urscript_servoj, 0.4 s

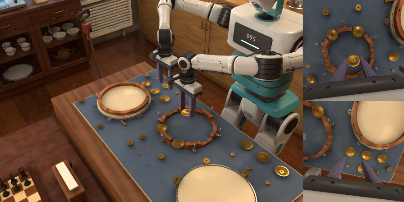R joints 112 54 -115 113 -81 78 -131, 422 -248 89, 1 0 -100, 11 -99 0, 64. L joints 104 5 -108 79 -72 78 -106, 468 -20 89, -1 1 -100, 6 -100 -1, 49. Torso joints 383. Base. Camera 1104 763 953, -40 -67 -62, -84 54 -5
servoj([1.9527, 0.9376, -2.0082, 1.9701, -1.4145, 1.3674, -2.2826]) # right
rq_move(128) # right
servoj([1.8230, 0.0854, -1.8801, 1.3858, -1.2584, 1.3543, -1.8566]) # left
rq_move(158) # left
set_torso([0.383])
set_base([0.000, 0.000, 0.0000])

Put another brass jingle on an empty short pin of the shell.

servoj([1.9738, 1.2141, -2.0548, 2.1369, -1.5113, 1.4092, -2.2157]) # right
servoj([1.7471, -0.2036, -1.8487, 1.0106, -1.2524, 1.4051, -1.9384]) # left
rq_move(168) # left
set_base([0.000, 0.000, -0.0003])
